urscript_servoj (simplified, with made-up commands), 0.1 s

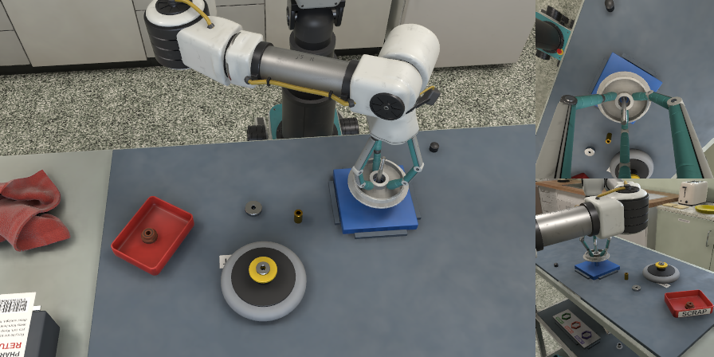R joints 99 18 -86 79 -88 95 -117, 570 37 87, 0 0 -100, 100 -3 0, 30, tips 0 -23 198, 18 11 199, -17 10 199. Torso joints 279. Camera 1155 -205 928, -58 4 -81, 9 100 -2
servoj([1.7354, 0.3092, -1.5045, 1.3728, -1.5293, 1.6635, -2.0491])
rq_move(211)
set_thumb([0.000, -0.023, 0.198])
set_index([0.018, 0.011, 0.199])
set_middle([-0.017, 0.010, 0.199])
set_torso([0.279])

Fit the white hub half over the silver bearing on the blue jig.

servoj([1.7141, 0.3096, -1.5156, 1.3753, -1.5442, 1.6450, -2.0489])
rq_move(233)
set_thumb([0.000, -0.009, 0.195])
set_index([0.002, 0.000, 0.193])
set_middle([0.000, 0.001, 0.193])
